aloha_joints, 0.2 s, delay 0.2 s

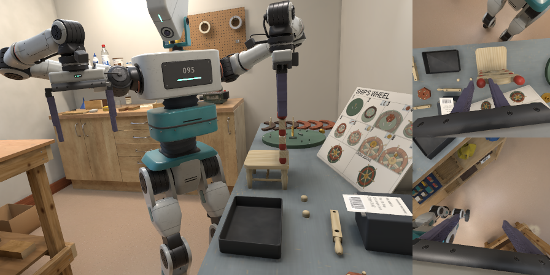R joints 27 106 -6 127 -65 98 -146, 284 -389 246, 0 0 -100, 0 -100 0, 128. L joints 112 24 -98 79 -71 95 -76, 508 115 249, 0 0 -100, -75 66 0, 43. Torso joints 364. Base. Camera 1086 -444 392, -86 45 -25, 48 87 -9
[1.950, 0.417, -1.703, 1.386, -1.236, 1.658, -1.328, 0.34, 0.473, 1.858, -0.103, 2.215, -1.132, 1.712, -2.550, 1.00, 0.364, 0.000, 0.000, 0.000]

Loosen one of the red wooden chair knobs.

[1.950, 0.417, -1.703, 1.387, -1.236, 1.658, -1.327, 0.02, 0.473, 1.858, -0.103, 2.215, -1.132, 1.712, -2.550, 1.00, 0.364, 0.000, 0.000, 0.000]
